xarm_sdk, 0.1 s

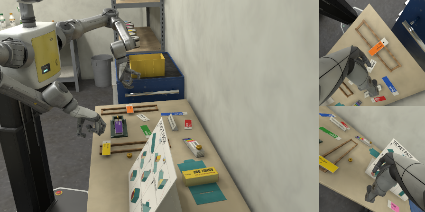R 474 -328 192, 3 -1 -100, 94 35 2, 28, tips 15 20 122, 17 82 123, 7 47 80, -11 43 71. L 473 327 190, 78 15 -61, 55 29 78, 28, tips 15 -20 122, 16 -81 124, 7 -47 80, -11 -43 71. Base. Camera 1030 -1451 856, -21 89 -40, 98 22 -2
right.set_servo_cartesian([474.0, -328.3, 192.4, 178.9, 1.1, 110.7])
right.set_gripper_position(228)
right.move_thumb(14.7, 20.4, 122.2)
right.move_index(16.9, 81.5, 123.2)
right.move_middle(6.8, 47.5, 80.3)
right.move_ring(-10.7, 43.4, 70.8)
left.set_servo_cartesian([473.3, 326.9, 189.8, 127.9, 8.1, 107.5])
left.set_gripper_position(230)
left.move_thumb(14.6, -19.7, 122.4)
left.move_index(16.4, -81.1, 123.8)
left.move_middle(6.7, -46.9, 80.1)
left.move_ring(-10.7, -43.0, 70.9)
base.move(0.0, 0.0, 0.0)

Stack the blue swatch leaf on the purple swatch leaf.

right.set_servo_cartesian([474.2, -328.5, 192.1, 178.9, 1.2, 110.7])
right.set_gripper_position(229)
right.move_thumb(14.4, 20.4, 122.2)
right.move_index(16.9, 81.6, 123.2)
right.move_middle(6.8, 47.5, 80.4)
right.move_ring(-10.3, 43.3, 71.0)
left.set_servo_cartesian([493.4, 328.5, 178.0, 132.9, 7.6, 99.7])
left.set_gripper_position(229)
left.move_thumb(14.4, -19.7, 122.5)
left.move_index(16.3, -81.1, 123.8)
left.move_middle(6.7, -46.9, 80.2)
left.move_ring(-10.7, -43.7, 70.4)
base.move(0.0, 0.1, 0.0)
